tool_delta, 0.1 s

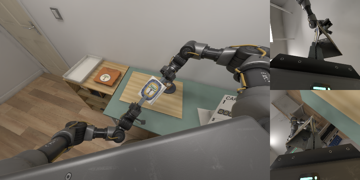R 153 462 366, -63 52 -57, 65 76 -2, 1. L 63 472 288, 59 -54 60, 0 74 67, 2. Base. Camera 688, 0 81 58, 100 0 0

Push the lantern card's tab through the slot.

R501499499500500500499 L504496499500501496498
